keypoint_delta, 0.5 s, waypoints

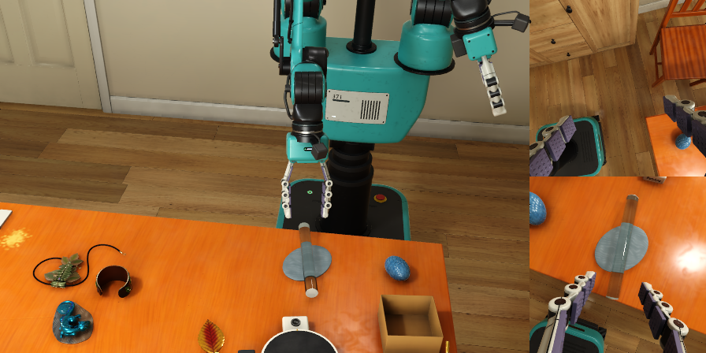R 92 820 1021, 1 94 -34, -100 0 -2, 64. L 456 583 1075, 42 91 -6, -14 0 -99, 116. Camera 1659, 0 59 81, 100 0 0

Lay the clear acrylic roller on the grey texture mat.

R500438518499500500499500500 L500500500
